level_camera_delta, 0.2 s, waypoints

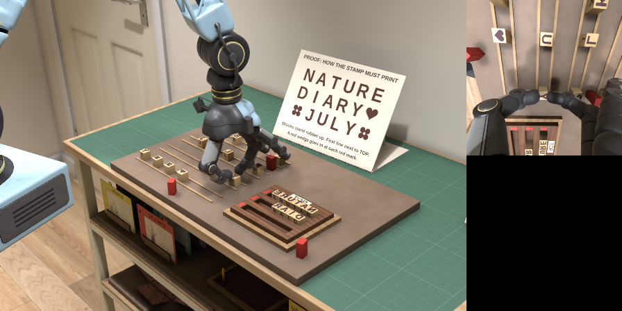R -29 654 1180, 3 100 2, 75 -4 66, 11, tips 0 -20 158, 30 119 162, 0 14 160, -30 122 159. Camera 695, -2 46 89, 100 5 0

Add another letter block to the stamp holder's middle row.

R500499500500500500489t500502499i500500499m500498499r500494505
